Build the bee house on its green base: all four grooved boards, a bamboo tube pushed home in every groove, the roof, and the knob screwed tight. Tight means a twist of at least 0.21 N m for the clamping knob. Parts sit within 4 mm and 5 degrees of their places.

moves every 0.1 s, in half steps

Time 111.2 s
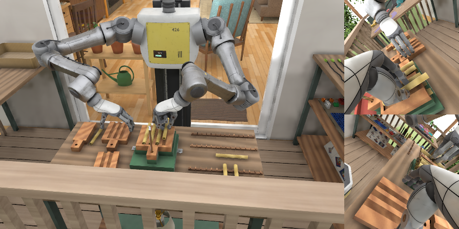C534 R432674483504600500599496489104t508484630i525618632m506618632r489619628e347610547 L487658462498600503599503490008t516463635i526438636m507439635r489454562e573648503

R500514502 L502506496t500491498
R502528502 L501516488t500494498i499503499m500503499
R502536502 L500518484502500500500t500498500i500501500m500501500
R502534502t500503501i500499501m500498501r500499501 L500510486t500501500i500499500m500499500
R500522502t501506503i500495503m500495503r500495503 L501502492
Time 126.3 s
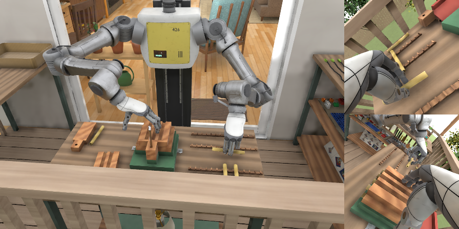C534 R461654455503600501600497492104t508487632i525615633m507615635r489615630e373607516 L546673445501600504523496597008t517461635i526436635m507436635r489455562e599663529

R404500455500494502500t500499499i500495502m500495501r500495501e491500507 L408452525502550502500
R413500442500494502500t500501500i500498500m500495500r500497500 L404450525502552502500
R422516437498494504500t500503501i500498500r500498500 L402452526502554502500
R430534438498494504500 L402452526500554502500
R437556445498496504500t500503501 L400454526500554502500t500493498r500499500
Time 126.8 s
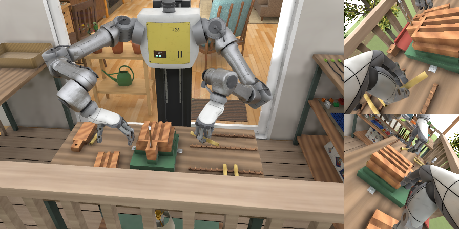C534 R439658441502600501600498498101t509490633i525608635m507607635r489608631e374608515 L522662451503600504564495577008t517461635i526436635m507436635r489455562e592656517

R448572454498496502500t500503501 L401456528500554502500t500493498
R462568466t501504501 L399462528502556502500t500493498e440478453
R473552477498498504500 L397468528502556502500t500493498
R484528488 L395474529500558502500t500493498
R496510497 L397482528500558502500t500493498
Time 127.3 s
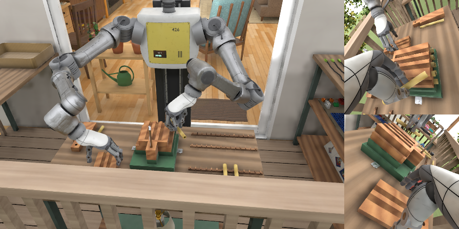C534 R429673432500600501600500500096t509495634i525607635m507607635r489607631e380614512 L496654458505600503593494537008t517461635i526436635m507436635r489454562e578649505

R500498502498500500500 L397488528500556502500t500493498
L397492528502556502500t500493498
L412494525500548502500t500493498
L434494520500536502500t500493498
L463496512500520502500t500493498
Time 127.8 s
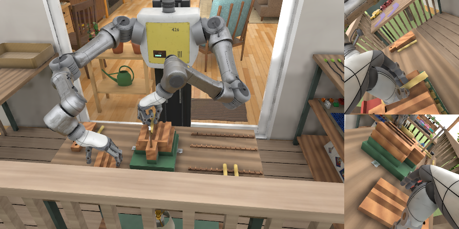C534 R429674432500600500600500500096t509495634i525607635m507607635r489607631e380615512 L473653463506600502600494493008t517461635i526436635m507436635r489454562e560642497

L489496505500508502500t500493498
L502496502t500493498
Lt500493498
Lt500493498i500503500
Lt500493498
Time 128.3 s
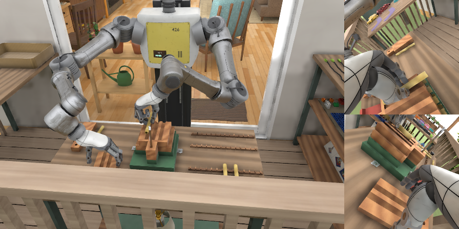C534 R429674432500600500600500500096t509495634i525607635m507607635r489607631e380615512 L471652464505600501599495490009t517461635i526435635m507436635r489454562e559642496

R502496502 Lt500493498
R504494502 L504498502t500493498
Lt500493498
R504496502 Lt500493498
L502496504t500493498
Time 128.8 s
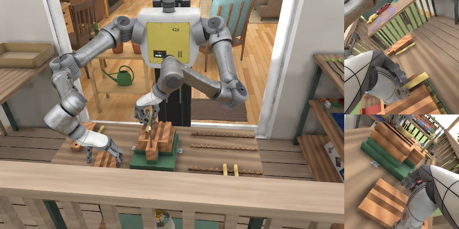C534 R429673432500600500600500500096t509495634i525607635m507607635r489607631e381615512 L471653464505600502599495490008t517461635i526436636m507436635r489454562e559642496

Lt500493498
L502500500498498500500t500493498
L501510494494494501500t500493498
L499516492492492501500t500496498i499502499m500502499
L499514488492494501500t500499500i500501500m500501500
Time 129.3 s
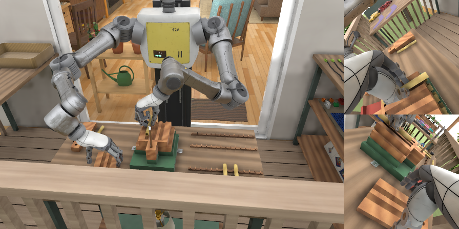C534 R429673431500600500600500500096t509495634i525607635m507607635r489607631e381615512 L471655463505600499600495493008t517461634i526436636m507436635r489454562e560643497

L501508488t500501500i500499500m500499500
L501502494498498500500
L502498498t500501500i500498500m500498500
L502496500
L502494502t499504500i500494500m500496500
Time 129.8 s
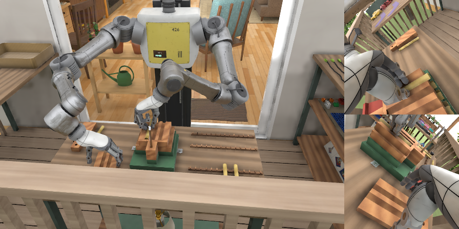C534 R429673431500600500600500500096t509495634i525607635m507607635r489607631e381615512 L471656460505600497600495495012t516462635i526434636m507434635r489454562e560644497

Lm500498500
Lt499504500i500498500m500499500r500501502
Li500501500r500502505
Lr500501506
L500492502r500501506
